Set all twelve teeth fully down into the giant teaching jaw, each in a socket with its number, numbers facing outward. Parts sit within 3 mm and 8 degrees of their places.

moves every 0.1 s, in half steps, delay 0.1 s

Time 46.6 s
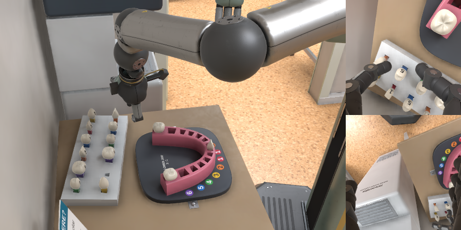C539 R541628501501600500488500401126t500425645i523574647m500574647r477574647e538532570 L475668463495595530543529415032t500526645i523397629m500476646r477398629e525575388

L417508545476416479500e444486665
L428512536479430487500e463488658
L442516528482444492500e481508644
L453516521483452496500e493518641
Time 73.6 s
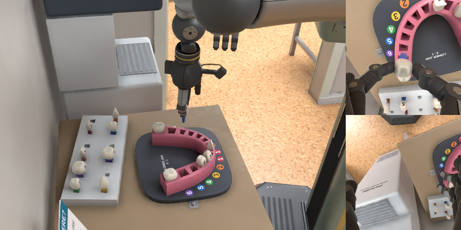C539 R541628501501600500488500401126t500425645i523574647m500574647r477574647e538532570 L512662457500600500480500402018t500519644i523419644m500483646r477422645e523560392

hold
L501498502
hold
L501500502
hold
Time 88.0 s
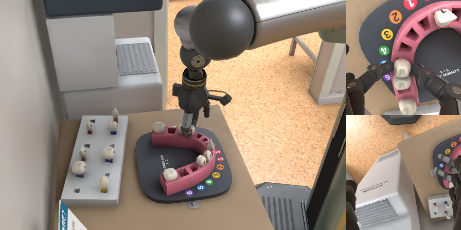C539 R541628501501600500488500401126t500425645i523574647m500574647r477574647e538532570 L517678455500600500466500406021t500519644i523422645m500480646r477422645e523570391

L501470502500498500500t500509500i500487493m500494500r500488494e501476497
L491456504500488500500t500507501i500486492r500483491
L478450505500474500500i500486492r500486492
L455464507500452500500i500487491r500487491
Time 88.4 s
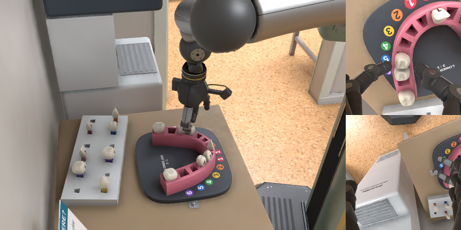C539 R541628501501600500488500401126t500425645i523574647m500574647r477574647e538531570 L516673455500600500470500405032t500525644i523413640m500476646r477412640e523566391

L435484509500432500500i500490492r500491492
L419494514499416498500i500493494r500493494
L409498515500406500500e481508538
L405498517500402500500r500496496e480508541
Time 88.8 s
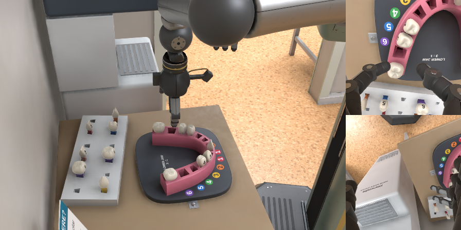C539 R541628501501600500488500401126t500425645i523574647m500574647r477574647e538531570 L502668457500600500518500402035t500527645i523400631m500475646r477401632e522566394

L407498516502402499500e481514542
L407500516501400502500e479520550
L410508513501402502500e480510556
L417514512501410502500e479508560
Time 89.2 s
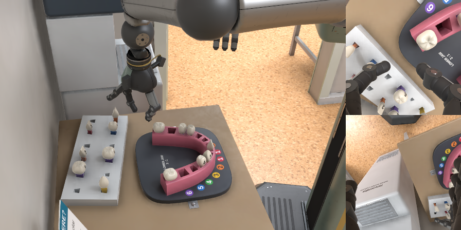C539 R541628501501600500488500401126t500425645i523574647m500574647r477574647e538531570 L481668460501600500581499441035t500527645i523398630m500474646r477401632e517568403

L429514512500424500500
L452512509501446502500
L474512504499468503500
L490502502499486503500
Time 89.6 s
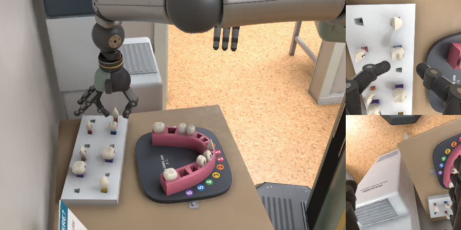C539 R541629501501600500488500401126t500425645i523574647m500574647r477574647e538531570 L465672463501600500600499494035t500527645i523398630m500474646r477401632e514572414

L500498500
hold
hold
L501510502
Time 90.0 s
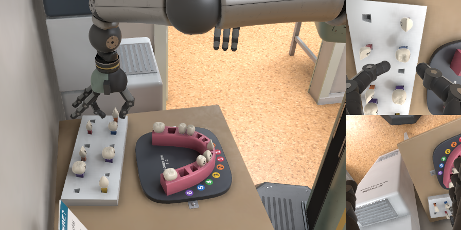C539 R541628501501600500488500401126t500425645i523574647m500574647r477574647e538531570 L464672463500600500600500501035t500527645i523398630m500474646r477401632e514572416

L501522502
L501530502
L501532502
L503526501
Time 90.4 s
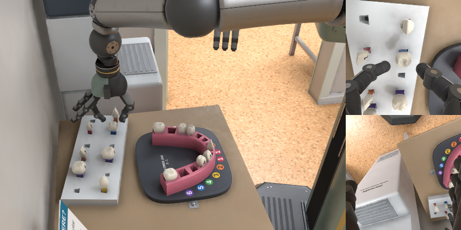C539 R541628501501600500488500401126t500425645i523574647m500574647r477574647e538531570 L463677463500600500600500500035t500527645i523398630m500474646r477401632e513575417

L504518500
L503510501
hold
L503500501
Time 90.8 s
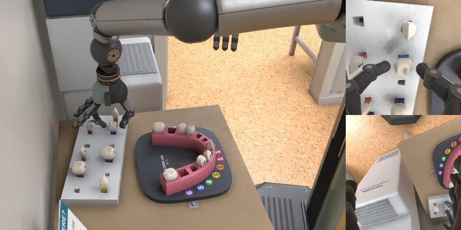C539 R541628501501600500488500401126t500425645i523574647m500574647r477574647e538531570 L463682463500600500600500500035t500527645i523398630m500474646r477401632e513578418

hold
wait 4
L504496498
hold
hold
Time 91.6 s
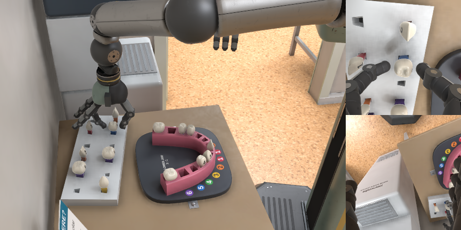C539 R541628501501600500488500401126t500425645i523574647m500574647r477574647e538531570 L463682463500600500600500500035t500527645i523398630m500474646r477401632e513578418

hold
Lt500496500m500502501r500496497
L501498502t500495500m500504501
Lt500495500
Lt500495500m500506500
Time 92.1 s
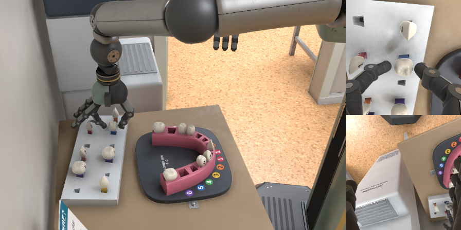C539 R541628501501600500488500401126t500425645i523574647m500574647r477574647e538531570 L463682463500600500600500500030t500524645i523398630m500477647r477398630e513578418

Lt500495500m500506500
Lt500495500m500506500
Lt500499499m500503499
Lt500491496i500502502m500516493r500503502
Lt500482492i500506505m500528486r500506505
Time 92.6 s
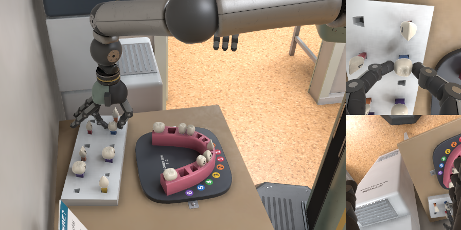C539 R541628501501600500488500401126t500425645i523574647m500574647r477574647e538531570 L463682463500600500600500500022t500520645i523398630m500480648r477397629e513578418

Lt500476489m500535481r500506505
Li500506505r500506505
Li500506505r500506505
Li500507505r500507505
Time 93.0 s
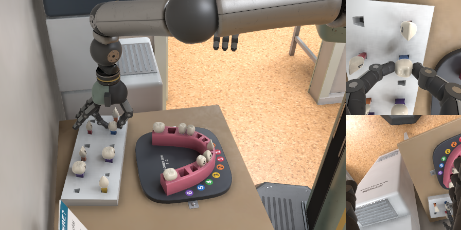C539 R541628501501600500488500401126t500425645i523574647m500574647r477574647e538531570 L463682463500600500600500500018t500519644i523403634m500483646r477404634e513578418

L503498501r500507504
Lr500506504
Li500505503r500507504
Li500505503r500507504
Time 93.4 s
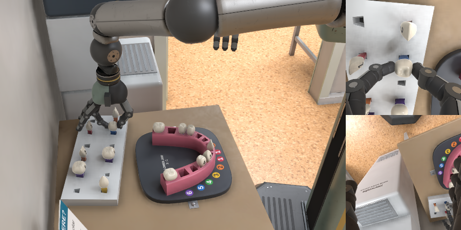C539 R541628501501600500488500401126t500425645i523574647m500574647r477574647e538531570 L463682463500600500600500500018t500519644i523410639m500483646r477412640e513578418

Li500505503r500504502
L503490501i500504502r500503502
L503476501r500503501
L503452501
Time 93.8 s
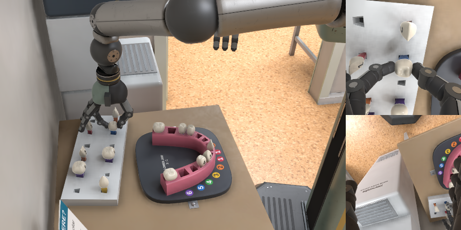C539 R541628501501600500488500401126t500425645i523574647m500574647r477574647e538531570 L463681463500600500600500500018t500519644i523416643m500483646r477417643e513578418

L502426499i500503501r500501500e500456494
L509418494500502500500r500502501e503450486
L521424487500508500500e507444475
L540446475499520498500i500503501e513448462
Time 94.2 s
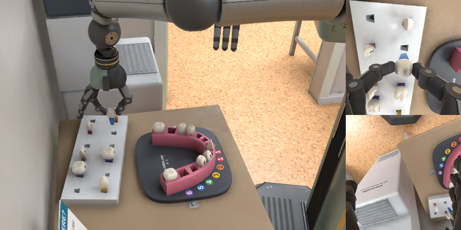C539 R541628501501600500488500401126t500425645i523574647m500574647r477574647e538532570 L463667462499600500600501500018t500519644i523419644m500483646r477420644e514569414

L559470459499530498500e521466440
L578490442500540500500e531480418
L591496433500546500500
L598498428499550498500
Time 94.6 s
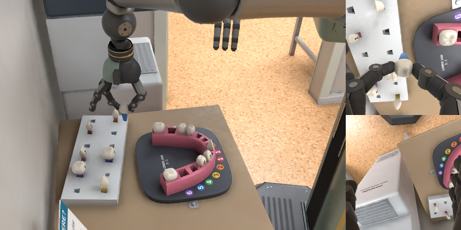C539 R541628501501600500488500401126t500425645i523574647m500574647r477574647e538531570 L475660454499600500598501478018t500519644i523422645m500483646r477422645e519561400

L599498429499550498500
L599498429498552501500
L599500429498552501500e566496419
L594502434499548498500
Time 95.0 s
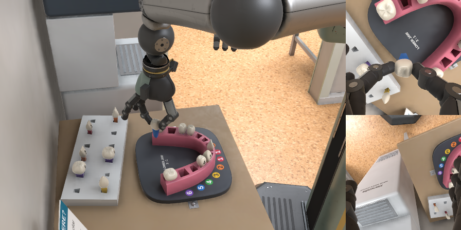C539 R541628501501600500488500401126t500425645i523574647m500574647r477574647e538532570 L497660438499600500582501443018t500519644i523422645m500483646r477422645e532560379

L584506442499542498500
L564506455497532499500
L542504470497522499500
L523502486499512498500
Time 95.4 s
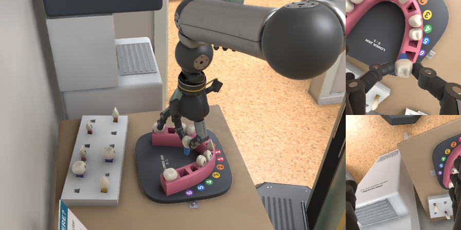C539 R541628500501600500488500401126t500425645i523574647m500574647r477574647e538532570 L515661424499600500560500420018t500519644i523422645m500483646r477422645e546562365

hold
hold
hold
hold
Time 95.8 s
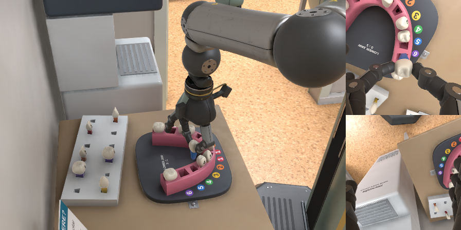C539 R541628501501600500488500401126t500425645i523574647m500574647r477574647e538532570 L517662423500600500555500417018t500519644i523422645m500483646r477422645e549563363

L505508502
L509518505
L508530503
L503538503
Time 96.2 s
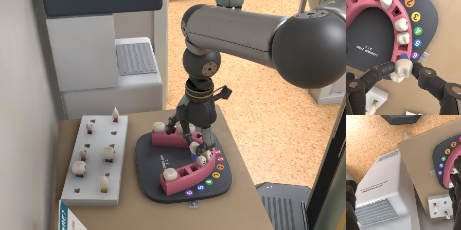C539 R541628501501600500488500401126t500425645i523574647m500574647r477574647e538532570 L518664423500600500555500417018t500519644i523422645m500483646r477422645e548563363

L503540501
L503536503e487510510
L503530501e491512506
L501524502e497518499
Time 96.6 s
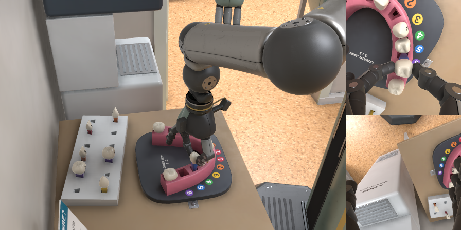C539 R541628501501600500488500401126t500425645i523574647m500574647r477574647e538532570 L518673423501600500555499417018t500519644i523422645m500483646r477422645e546567365

L501520502
L503518501
L503516501
L503510501
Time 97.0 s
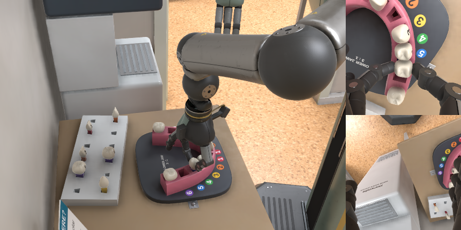C539 R541628501501600500488500401126t500425645i523574647m500574647r477574647e538531570 L518678423500600500555500417018t500519644i523422645m500483646r477422645e545570365

hold
hold
Lt500488495m500518493
L503500501t500501500m500501500
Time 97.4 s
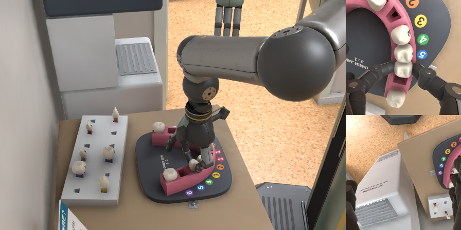C539 R541628501501600500488500401126t500425645i523574647m500574647r477574647e538531570 L518679423500600500555500417019t500519644i523422645m500482646r477422645e545570365

L503498501m500499500
L503498501
Lt500501500
L503494501m500500499
L503484501t500505500m500497500
L501470502m500497500
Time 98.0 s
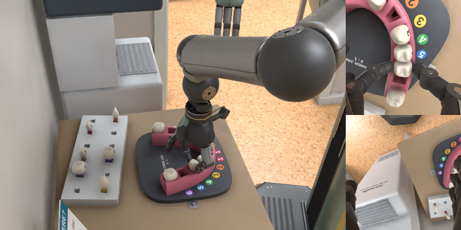C539 R541628501501600500488500401126t500425645i523574647m500574647r477574647e538531570 L518678423500600500555500417024t500521644i523422645m500479646r477422645e545570365

L492454507501510502500t500503500i500497499m500497500r500497499
L480448515500522500500t500502500i500488493r500486492
L457464526498542501500i500486492r500483490
L436482539498560501500i500486492r500483489
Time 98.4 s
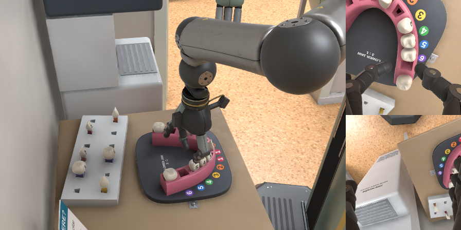C539 R541628500501600500488500401126t500425645i523574647m500574647r477574647e538531570 L515669425500600500544500410031t500525644i523416642m500477646r477415642e545567365

L422494547498574501500i500489493m500499501r500488491
L415498550498584501500t500501501i500491493r500493494
L413498551500586500500i500493494r500496496e439484577
L412496553500588500500i500494495e443480582
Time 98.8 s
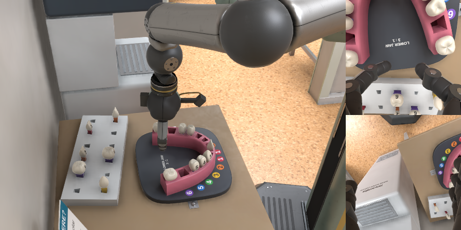C539 R541629501501600500488500401126t500425645i523574647m500574647r477574647e538531570 L497668435500600500488500401033t500526645i523402633m500475647r477402633e533564377

L412496553499588503500r500497498e447484587
L412498553499588503500
L411498552499588503500r500496496
L411500552500588500500
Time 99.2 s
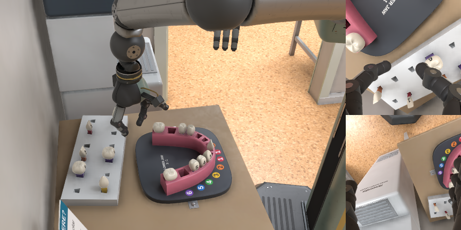C539 R541628501501600500488500401126t500425645i523574647m500574647r477574647e538531570 L476668446500600500429500430033t500526645i523397629m500475647r477400631e521560395

L410504550498588501500
L411510552499588503500e470524612
L422516547501580502500e478548604
L433520538501566502500e487556600
